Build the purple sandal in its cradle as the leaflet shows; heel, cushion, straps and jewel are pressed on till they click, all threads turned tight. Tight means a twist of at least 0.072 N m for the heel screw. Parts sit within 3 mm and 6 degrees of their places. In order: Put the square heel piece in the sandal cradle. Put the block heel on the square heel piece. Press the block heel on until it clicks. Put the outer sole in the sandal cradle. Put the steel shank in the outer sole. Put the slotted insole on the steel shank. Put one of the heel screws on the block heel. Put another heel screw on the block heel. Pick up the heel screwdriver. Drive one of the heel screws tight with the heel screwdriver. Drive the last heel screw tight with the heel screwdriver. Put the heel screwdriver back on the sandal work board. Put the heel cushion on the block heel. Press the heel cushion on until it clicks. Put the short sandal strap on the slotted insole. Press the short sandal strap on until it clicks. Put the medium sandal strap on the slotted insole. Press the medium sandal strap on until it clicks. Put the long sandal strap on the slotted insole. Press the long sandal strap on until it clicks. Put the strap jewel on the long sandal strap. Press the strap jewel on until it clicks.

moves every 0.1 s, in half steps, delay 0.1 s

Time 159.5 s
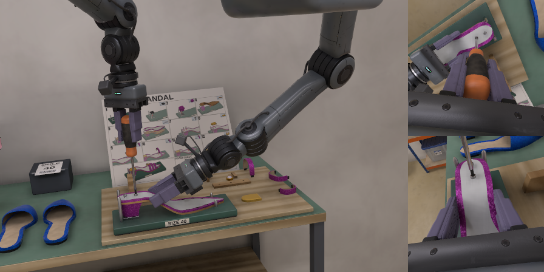C514 R463606513412545484483500598052e585534545 L454566511500600500417500556030e426460455

R500500500499500498506 L499508498500606500500
L499508498501606502500e507470512
L499508498501608502500
R502500499502500499506 L499508498500608500500
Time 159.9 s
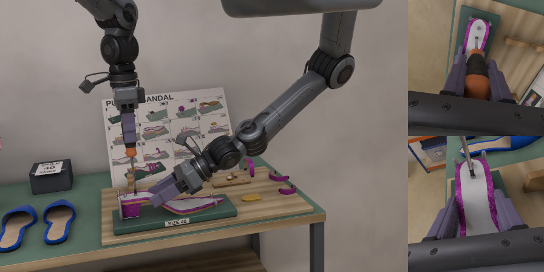C514 R463606513412545484483500598054e585534545 L454566511500600500482500598030e427454457

L500508500500606500500e508486509
L500508500501606502500e502494503
L500508500501608502500e502498503
L500508500500608500500e501500502
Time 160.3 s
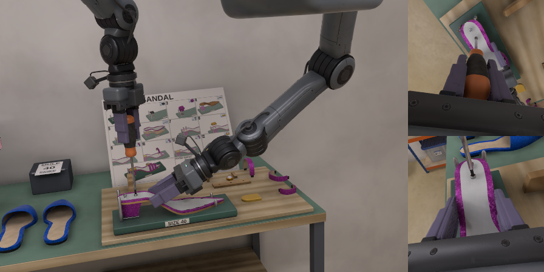C514 R463606513412545485483500599054e585534545 L454566511500600500559500581030e429450459

L500506500500606500500e499506498
L500506500503608501500
L500508500500608500500e501500502
L501508502500608500500e498510501
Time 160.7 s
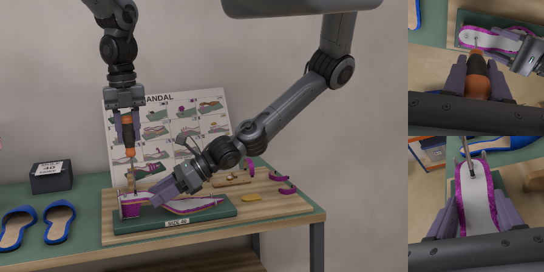C514 R463606513412545485483500599054e585534545 L454566511500600500599500513030e429449459

L502508499501606502500e497508499
L502508499503608501500e500504500
L501508502500608500500e502502503
L501508502500608500500e503502505
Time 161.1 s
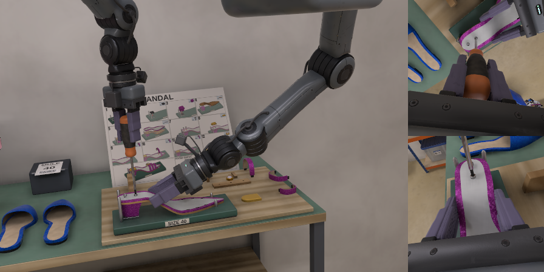C514 R463606513412545485483500599054e585534545 L454566512501600500578499437030e429450459

L503508501503602501500e502500503
L502506499503564501500e501500502
hold
hold
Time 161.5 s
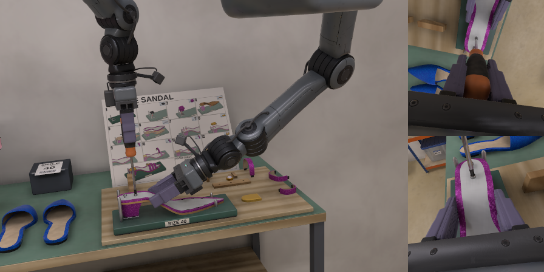C514 R463606513412545485483500599054e585534545 L454566512500600499523499403030e430449460

hold
L502500499502492499492
L502494499502474499500
L500490500500438500500
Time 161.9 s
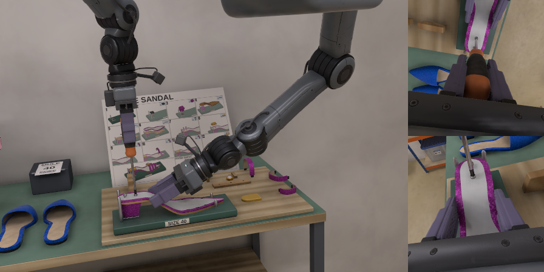C514 R463606513412545485483500599054e585534545 L454566512500600500524500403030e430449460

L497490499500404500500
L496496498500390500500
L498498497500390500500
L498500497500388500500
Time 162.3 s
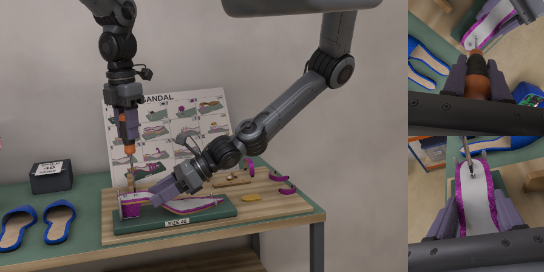C514 R463605513412545485483500598054e585534545 L453565511500600500578500437030e427454456

L497500495500388500500
L497500495500388500500e490524485
L498498497501388502500
L499498498500388500500
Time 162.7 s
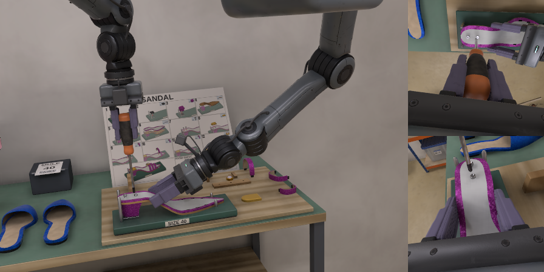C514 R463605513412545485483500598054e585534546 L453565510500600500598500518030e424460452

L498500497500388500500
L500500496500388500500e497520492
L500500496500388500500
L499500498500388500500e498508494
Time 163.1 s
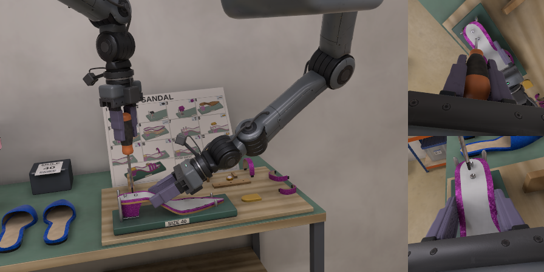C514 R463605513412545485483500598054e585534546 L452564510500600500550500587030e423466449

L498500497500388500500e499500498
L499498498500388500500e499498498
L501500497500388500500e499496498
L501498497500388500500
